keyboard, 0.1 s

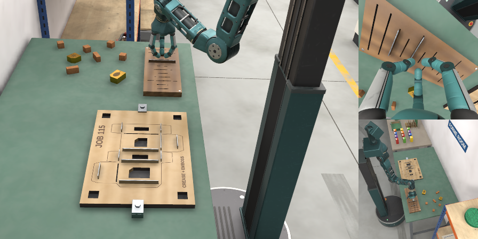R -19 781 1502, 0 100 -1, 7 -1 -100, 17, tips 0 -17 153, 15 9 152, -15 9 152. Base. Camera 853, 4 59 81, 100 -6 0

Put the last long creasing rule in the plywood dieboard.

> w3 x1
